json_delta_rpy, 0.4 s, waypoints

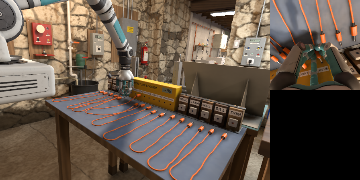R 683 170 805, 3 0 -100, 97 23 3, 17, tips 0 -15 146, 13 -4 145, 13 14 147, -13 10 147, -9 -3 144. Base. Camera 4 -519 1074, 72 65 -24, 68 -74 6

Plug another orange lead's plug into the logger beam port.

{"arm": {"position": {"x": 13.8, "y": -0.3, "z": 3.7}, "rotation": {"roll": -0.1, "pitch": -2.7, "yaw": 0.0}, "grip": 0.01, "thumb": {"thumb_x": 0.0, "thumb_y": 4.9, "thumb_z": -2.7}, "index": {"index_x": -3.3, "index_y": 0.9, "index_z": -1.9}, "middle": {"middle_x": -7.6, "middle_y": -6.7, "middle_z": -4.7}, "ring": {"ring_x": 8.6, "ring_y": -3.7, "ring_z": -3.8}, "little": {"little_x": 1.0, "little_y": 1.1, "little_z": -0.8}}, "base": {"forward": 0.1, "left": 0.0, "turn_left": 0.0}}
